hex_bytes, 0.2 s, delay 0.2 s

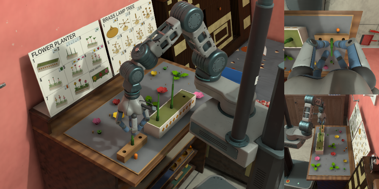R -31 954 1150, 1 100 0, -99 1 -16, 28, tips 0 -24 158, 24 0 157, 0 23 158, -24 0 158. Camera 1089, 0 57 82, 100 -1 0

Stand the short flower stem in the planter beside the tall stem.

7FE7F8838800800800D36800800800800800800800800800800800800
